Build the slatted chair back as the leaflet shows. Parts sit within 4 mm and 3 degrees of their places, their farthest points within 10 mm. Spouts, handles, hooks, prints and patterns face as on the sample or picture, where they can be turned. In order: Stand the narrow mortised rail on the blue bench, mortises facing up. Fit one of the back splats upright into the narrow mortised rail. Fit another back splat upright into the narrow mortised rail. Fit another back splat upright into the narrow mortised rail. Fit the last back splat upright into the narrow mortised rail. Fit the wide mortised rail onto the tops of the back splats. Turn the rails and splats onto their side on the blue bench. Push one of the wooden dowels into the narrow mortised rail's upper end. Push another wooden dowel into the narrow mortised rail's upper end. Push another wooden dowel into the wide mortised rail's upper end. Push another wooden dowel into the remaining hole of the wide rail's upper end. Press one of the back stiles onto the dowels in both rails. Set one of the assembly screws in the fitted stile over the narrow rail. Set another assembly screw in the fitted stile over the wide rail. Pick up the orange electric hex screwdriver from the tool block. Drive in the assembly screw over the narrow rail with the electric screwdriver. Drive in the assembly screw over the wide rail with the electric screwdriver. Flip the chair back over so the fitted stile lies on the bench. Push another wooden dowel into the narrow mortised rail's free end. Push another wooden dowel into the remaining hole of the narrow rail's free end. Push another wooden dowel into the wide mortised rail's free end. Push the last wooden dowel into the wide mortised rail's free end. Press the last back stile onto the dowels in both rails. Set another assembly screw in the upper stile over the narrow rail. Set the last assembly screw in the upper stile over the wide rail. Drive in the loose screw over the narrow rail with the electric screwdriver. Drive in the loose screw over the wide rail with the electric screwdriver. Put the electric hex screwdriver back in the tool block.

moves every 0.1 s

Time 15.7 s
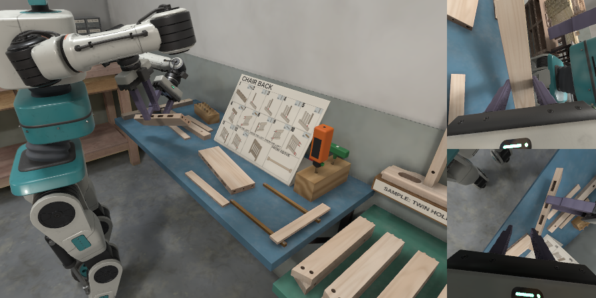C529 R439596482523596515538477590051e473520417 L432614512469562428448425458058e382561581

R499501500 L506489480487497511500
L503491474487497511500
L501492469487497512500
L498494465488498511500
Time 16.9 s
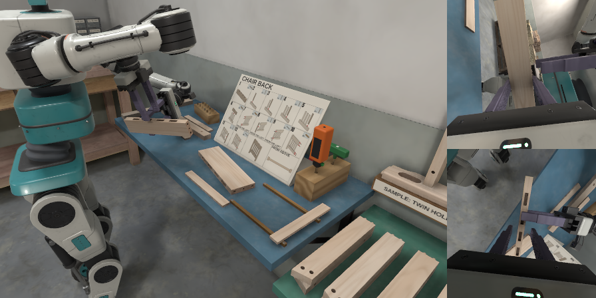C529 R438596482523596515539477589051e473520418 L432609487461524411477404485058e389574568

R502511501
R505522503
R507526504
R506525504
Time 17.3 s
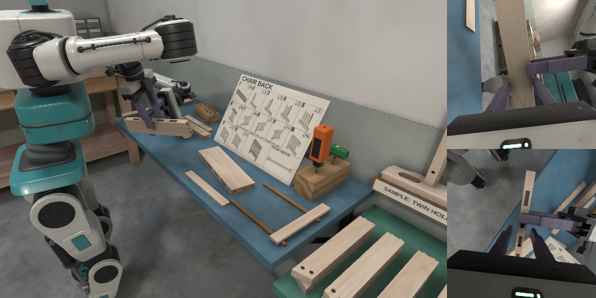C529 R441605483523596515539477589051e474525418 L432609487461524411477404484058e389574568

R504520503501499500500
R504514502
R502508501
hold
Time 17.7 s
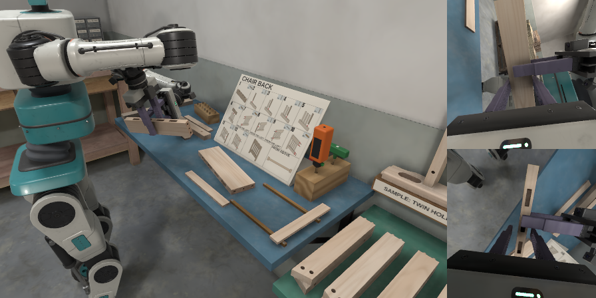C529 R442610484523596516539476589051e475529418 L432609487461524411477404484058e389574568

hold
R500500499500500499460
R500500499500500499460
R500500500500500500460
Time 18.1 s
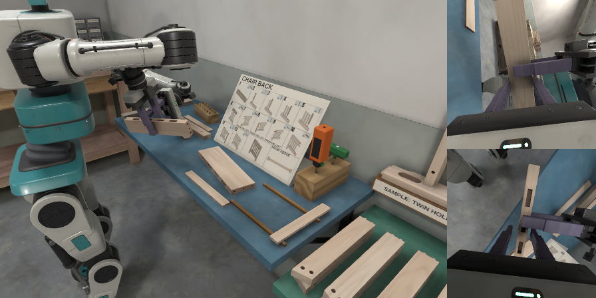C529 R442610484524596516538476589051e475529419 L432609487461524411477404484058e389574568

hold
hold
R500500500500500500466
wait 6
L500500500500500500525
hold
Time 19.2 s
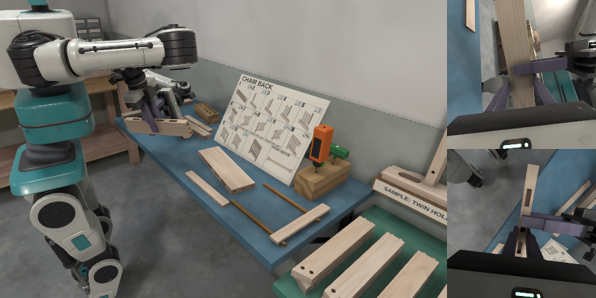C529 R442610484523596516539476589020e475529419 L432609487461524411477404484058e389574568

hold
hold
hold
L500500500
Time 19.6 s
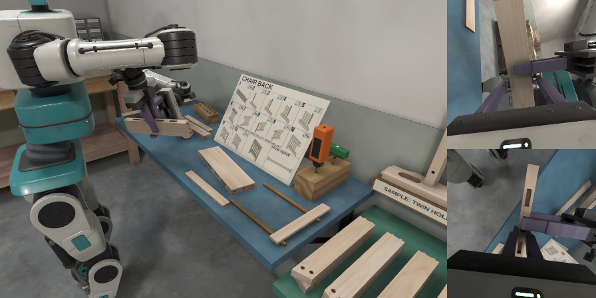C529 R442611484523596515538476589020e475529419 L432609487461524411477404484083e389574568

L503498506
L508495517
L507493529
L500491537501499500500
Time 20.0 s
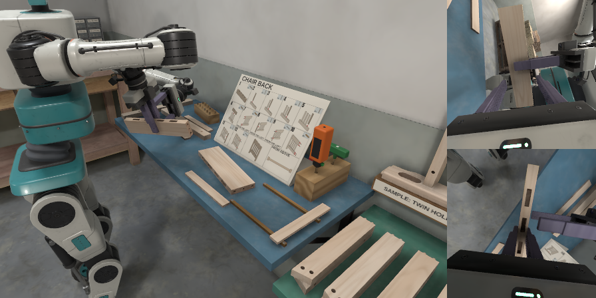C529 R442611484523596515538476589020e475529419 L434607494461524411477404484083e389572569

R502502502500503501500 L491489540502498499500
R506507505499506504500 L482489540503497498500e473485530
R510512507499509506500 L477490540503497497500
R513515509499512507500 L477490539503497497500
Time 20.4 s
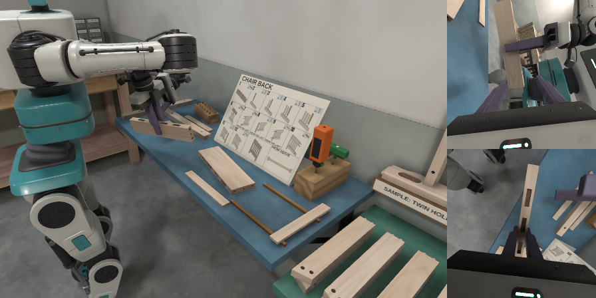C529 R445615486518598512549480585020e475532418 L426602514467529410474406478083e378566581

R514517510498514508500 L477490539503498498500
R515517510498514508500 L476490539503498498500
R515516510498514508500 L478490537503498498500
R515515510497515508500e499509507 L481491532503498499500
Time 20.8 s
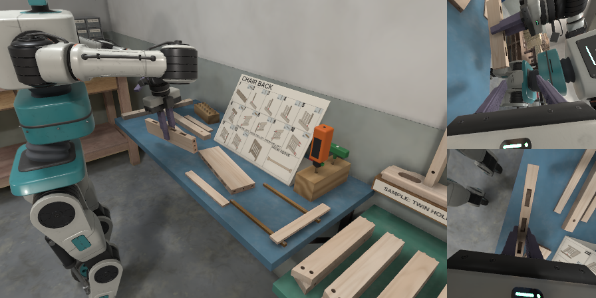C529 R452622491507600505569492572020e475538419 L416598530472535411472408472083e363560589

R514515510497514506500e498508511 L484493526502498499500
R511515508497511505500 L488495519501499499500
R508515506498508504500 L493497511501500500500
R504516503 L498499504
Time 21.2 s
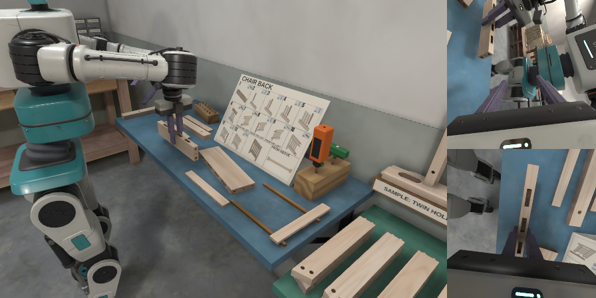C529 R456630494500600500579500561020e474542423 L412596537474537411472409470083e356556592

R502513501500501500500 L500500501
hold
hold
hold
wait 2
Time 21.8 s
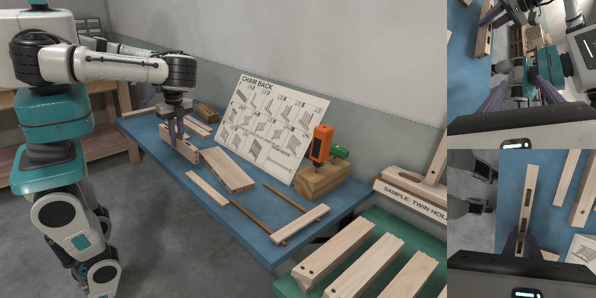C529 R456632494500600500580500561020e474544424 L412596538473537411472409470083e356556592

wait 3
R500503499
R500507499
R500509499
R500509500
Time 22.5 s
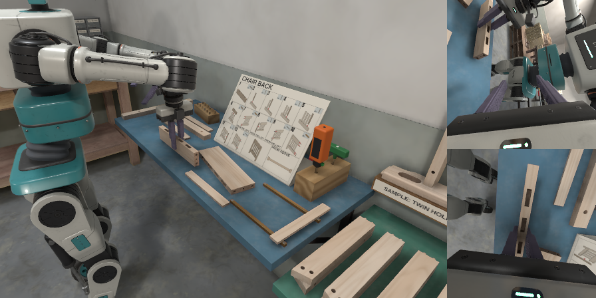C529 R456634494500600500580500561020e473545424 L412596538473537411472409470083e356556592

R500507500
R500504500500500500525
R500502500
hold
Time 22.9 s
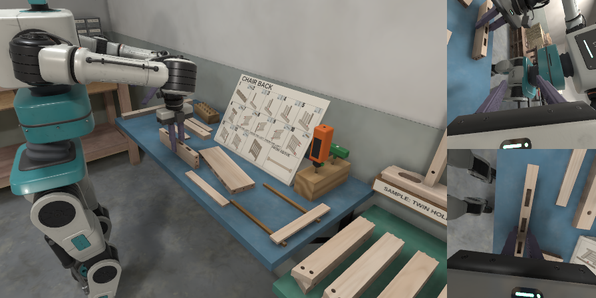C529 R456637494500600500579500561032e473547424 L412596538473537411472409470083e356556592

hold
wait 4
R500501500
hold
hold
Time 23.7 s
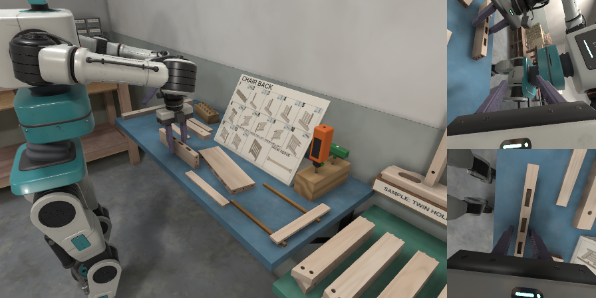C529 R456637494500600500580500561045e473547424 L412596538473537411472409470083e356556592

hold
R500488500 L508505504502499495461
R500477500 L517511507503498490500
R500472500 L523516510504497487500
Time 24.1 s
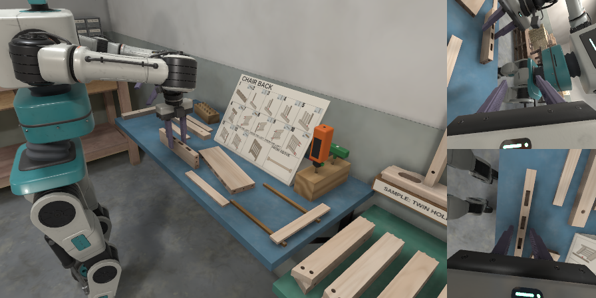C529 R456631494500600500580500561045e474544423 L417599540479542412464413467069e357557592

R500473500 L527519511505497485500
R500477500 L530519511506498484500
R500484499 L531519512507498483500
R500492500 L532519512507497483500
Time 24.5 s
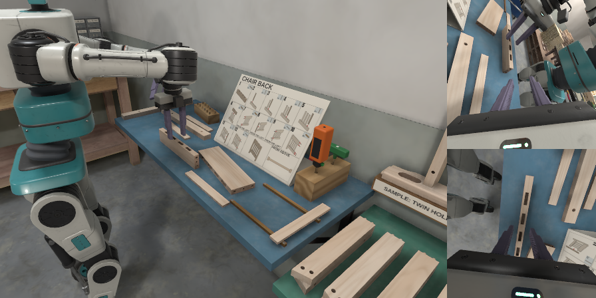C529 R456622494500600500580500561045e474539422 L430608545494554416445428458044e361558590

L532519512506497484500
L533518512507498484500
L533517512508498484500
L533516512508498484500
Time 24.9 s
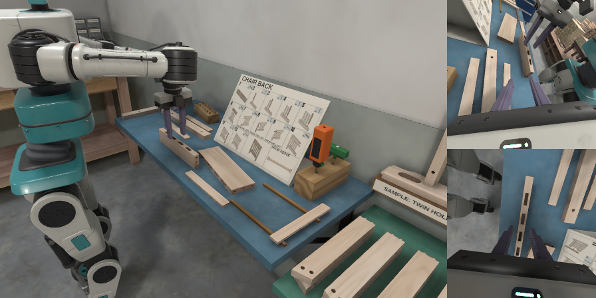C529 R456622494500600500580500561045e474539422 L444616550510562422431448450044e365561589

L534516512508498484500
L534516511509498484500
L534515510509498484500
L534514510510499485500e509502497
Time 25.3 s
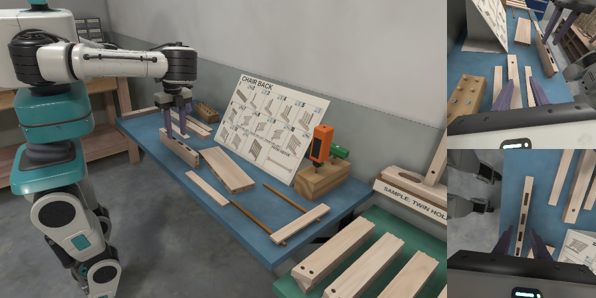C529 R456622494500600500580500561045e474539422 L459622555527567431423473443044e368563586

Re500499500 L534514510510499486500
L532512508510498487500
L527511506509498489500
L521509505507499492500
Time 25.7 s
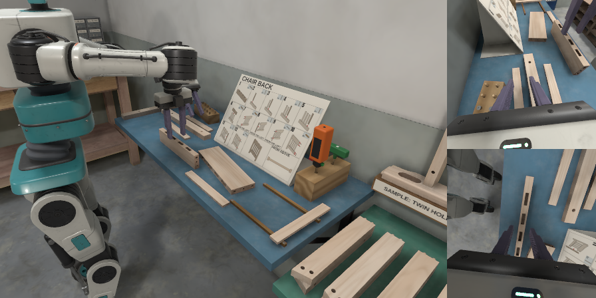C529 R456622494500600500580500561045e474539422 L472628559540570441420495440044e373564584

L515506504505499495500
L507503501503499497500
hold
L500500501
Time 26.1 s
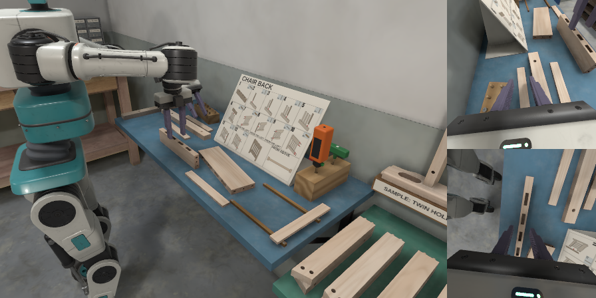C529 R456622494500600500580500561045e474539422 L475629559544571444421500439044e374565583

hold
hold
hold
L499512500
L499523501
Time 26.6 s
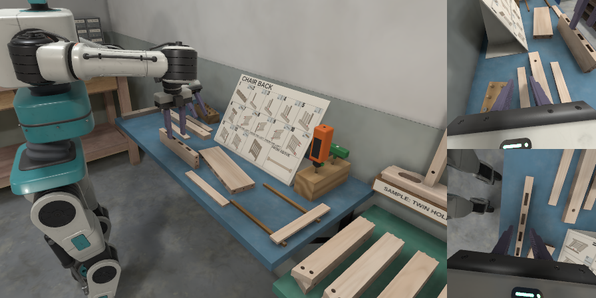C529 R456622494500600500580500561045e474539422 L475629559544571444421500439044e374566582

L500524501
L501518501
L500511501
hold
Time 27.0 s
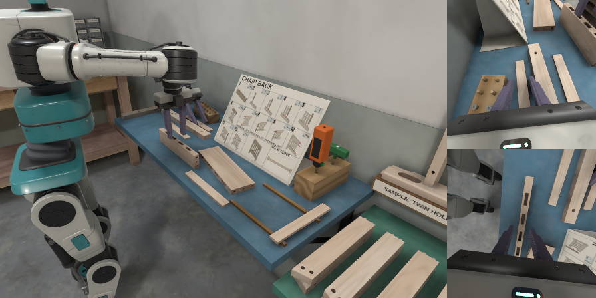C529 R456622494500600500580500561045e474539422 L475639560543570444421500439044e376569579

hold
L499500500500501501460
L500500500500501500460
L500500500500500500460
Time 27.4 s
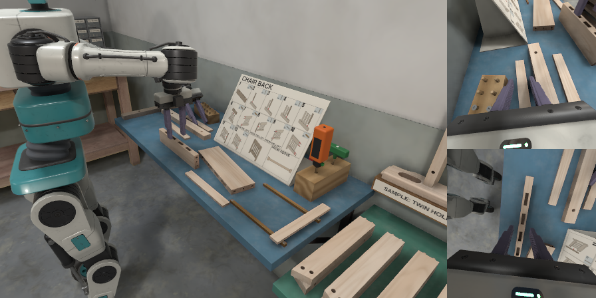C529 R456622494500600500580500561045e474539422 L475639560543571444420500440036e377569579

hold
L500500500500500500473
hold
L500500500
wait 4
R506495490501500499500 L500486500
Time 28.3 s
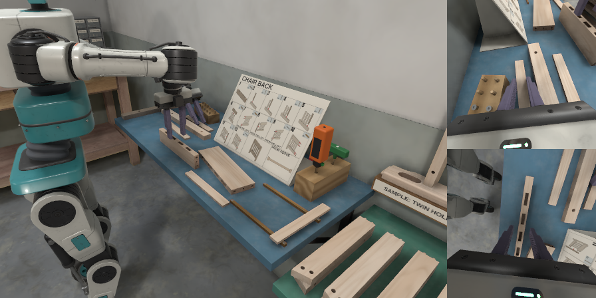C529 R456622494500600500580500561045e474539422 L475639560543571444420500439027e377569579

R513489480 L498472501501499500500
R517485472502500498500 L491464504503498499500
R518483468502500498500 L484463506503497498500
R520482466501500497500 L480465507503496498500
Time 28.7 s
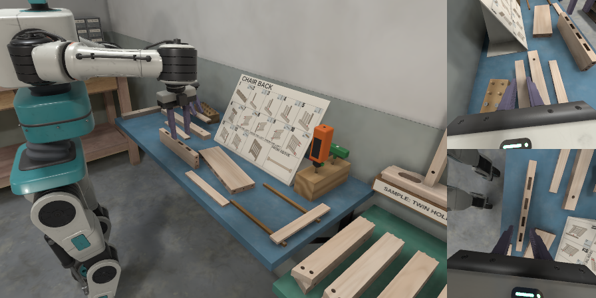C529 R463616483503600503579496561045e475535408 L471625562546572448423504437027e367562587

R521482467501500497500 L481471507504496499500
R518484470 L486478505503497499500
R515487474500500499500 L491485503502499499500
R512490481500500498500 L495493502
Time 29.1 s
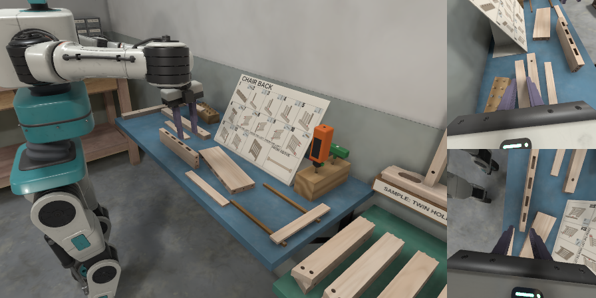C529 R471609469506600505579493561045e473532392 L465614564550574454426508433027e357557592

R509493487 L498498501500500500500
R504497493
hold
R500500500
L500500500
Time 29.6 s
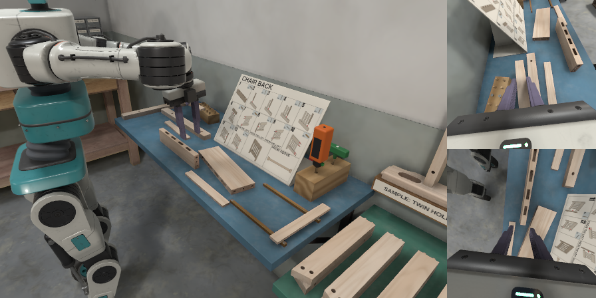C529 R473607466507600505579492561045e472531388 L464614564550574454426508433027e356556592

B500500501
B500500507
B500500519
B500500534
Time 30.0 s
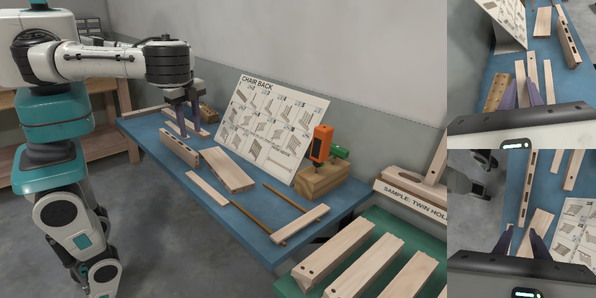C529 R473607469507600505578492563045e473531391 L462614567551574455428508431027e353556592

R500500501 L499500501 B500500547
L499500501 B500500557
L499500501 B500500564
B500500570
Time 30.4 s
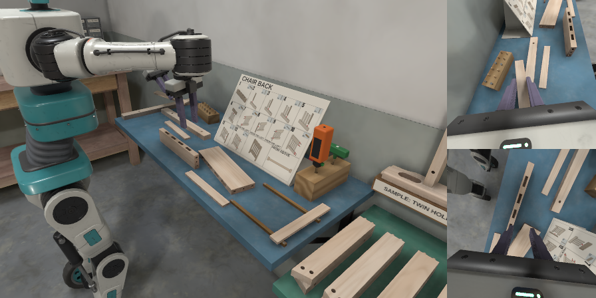C529 R469607491506600506564492576045e483531411 L439614585559574466442508419027e331556589

R499500501 B500500572
L499500500 B500500572
R500500500 B500500569
B500500563
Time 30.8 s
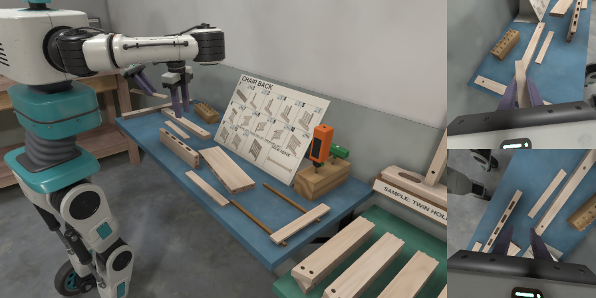C529 R460607514504600507546492588045e491531440 L409614599565574480461508408027e303556580

B500500554
L501500500 B500500543
R501500499 L502500500 B500500530
Re500495498 B500500516
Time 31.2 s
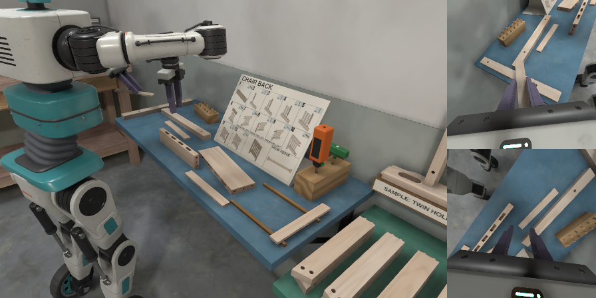C529 R452607526504600507535492593045e492531458 L393614604567573487473508404027e287556571

R501500499 L502500499 B497500505
B486500500
B470500499
R499498498501500500500 B457500500
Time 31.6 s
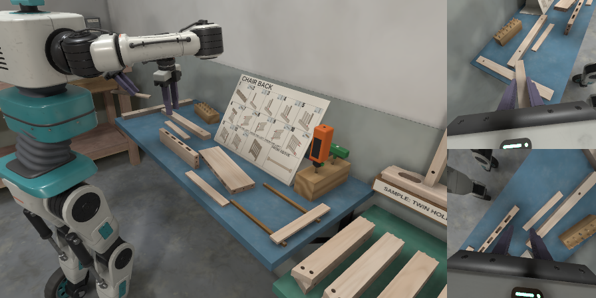C529 R450607521503600507535492593045e489530454 L390614599566574487472508404027e283557565

B449500501
B447500501
R500501500 B452500500
B463500500
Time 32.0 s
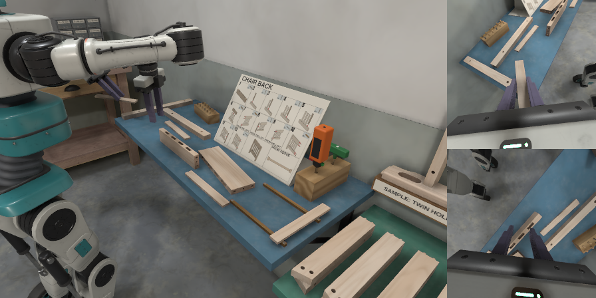C529 R438607501503600508535491593045e478530434 L378614579567573488473509404027e271557546

B479500500
B494500498
B501500490
B502500478
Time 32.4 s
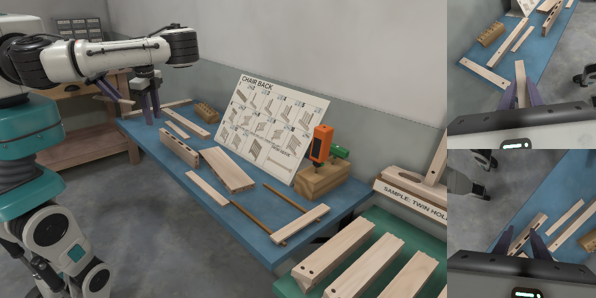C529 R436607495504600508537491593045e475530428 L378614575566573486471508405027e270557542

L501499499 B501500466
B500500454
R501500499 L501500500 B499500444
B499500436
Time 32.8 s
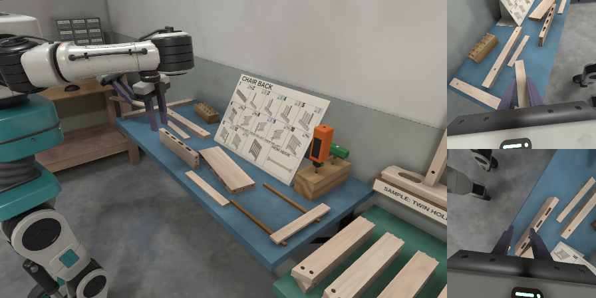C529 R445607480505600507550491586045e473530410 L399614567563574476457508410027e286557551

R500500499500501500500 B500500431
L501500500 B500500427
R500500500 L501500500 B500500426
B500500427
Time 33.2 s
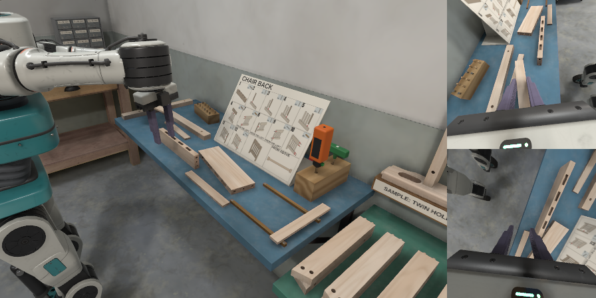C529 R453607458506600506567491574045e466530381 L425614553557574464440508420027e314557560

B500500430
B500500436
B500500444
R500500501 B500500454
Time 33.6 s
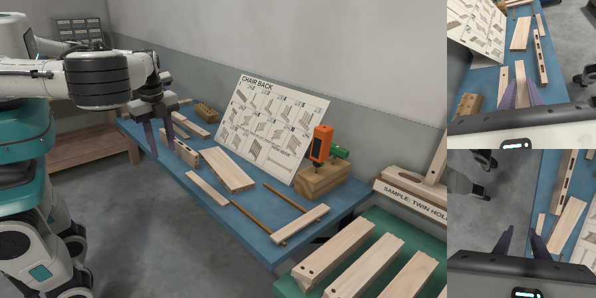C529 R456607434507600505581491558045e453530358 L450614532548574453424508435027e340557563

L499500501 B500500465
B500500477
L499500501 B500500489
R500500501500499500500 L499500501
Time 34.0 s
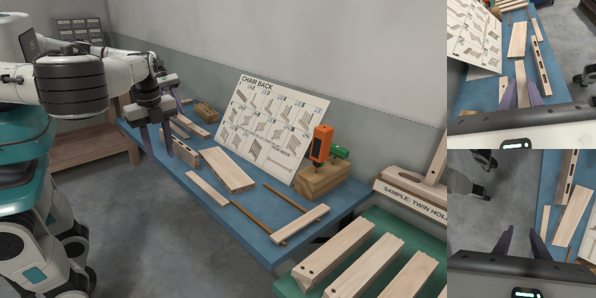C529 R456607427508600505584491553045e448530349 L456614526546574450421508440027e350557563

L499500501
hold
hold
L499498499504502498500
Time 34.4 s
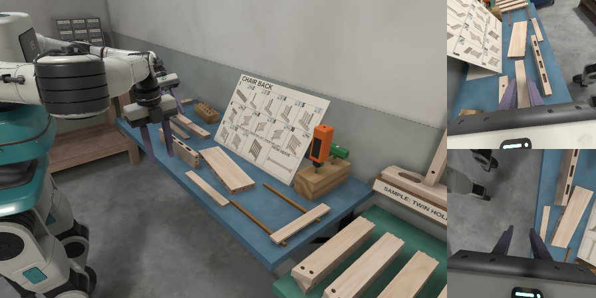C529 R456607427507600505584491554045e448530350 L455614526546574450421509440027e350557563

L499496498509505497500
L498493497512507496500
L498493497514509496500
L497493497515510496500
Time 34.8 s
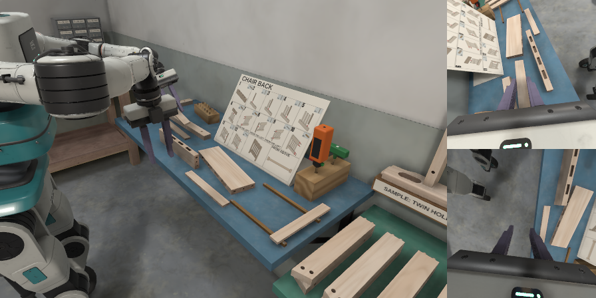C529 R456607427507600505584491554045e448530350 L455611525545580460415525453027e350554564

L497493496514510496500
L498493496514510496500
L497493496514511497500
L497493496514512497500
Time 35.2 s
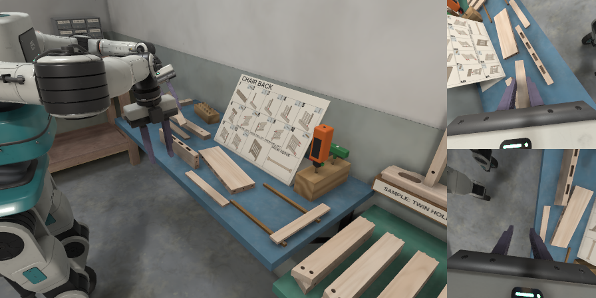C529 R456607427508600505584491554045e448530350 L453608523545584470411536471027e351551564

L498493496514512497500
L499493496514511498500
L499493496513511498500
L498493497513512498500
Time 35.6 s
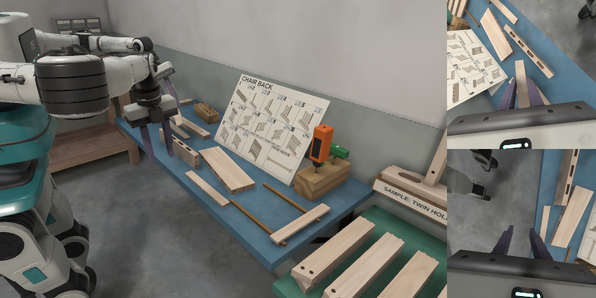C529 R456607427508600505584491554045e448530350 L453605522543588480410543496027e354548564

L499493498513512498500
L499493497514512499500
L499493497514512500500
L499493497513512500500
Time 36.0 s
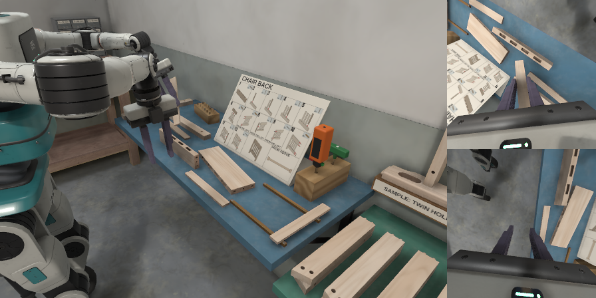C529 R456607427508600505584491554045e448530350 L452601520542590492413543525027e358546563

L499493498513512500500
L499494498514512500500
L499494497513512501500
L500495498513512502500
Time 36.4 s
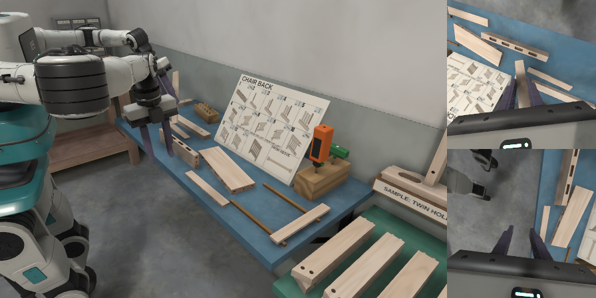C529 R456607427508600505584491554045e448530350 L452599519541591502419536546027e363543561

L499496498514512502500
L498497497514512502500
L497499496513512504500
L497500496513511505500
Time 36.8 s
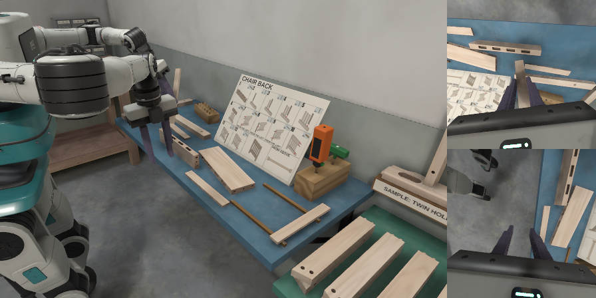C529 R456607427508600505584491554045e448530350 L451598518538591515429519568027e369540558

L496502496513511505500
L495505495512510505500
L495509495510508505500
L497513497506505504500
